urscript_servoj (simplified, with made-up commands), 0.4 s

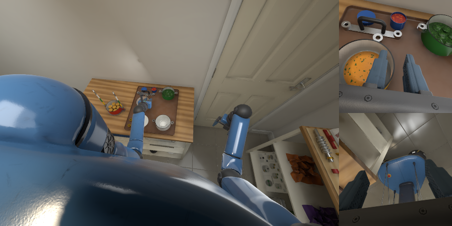R joints -6 14 97 5 -111 -163, 513 -155 1027, 1 8 -100, -17 -98 -8, 94. L joints 27 -1 87 17 -32 159, 560 424 957, 79 23 -57, 28 -96 0, 29. Torso joints 845. Base. Camera 91 28 1755, 46 21 -86, 41 -91 0
right: servoj([-0.0988, 0.2503, 1.6991, 0.0862, -1.9352, -2.8448])
right: rq_move(0)
left: servoj([0.4758, -0.0234, 1.5200, 0.2985, -0.5627, 2.7770])
left: rq_move(176)
set_torso([0.845])
set_base([0.000, 0.000, 0.0000])

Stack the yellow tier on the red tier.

left: servoj([0.4730, 0.0054, 1.4139, 0.3371, -0.4894, 2.7323])
set_base([0.000, 0.000, -0.0003])
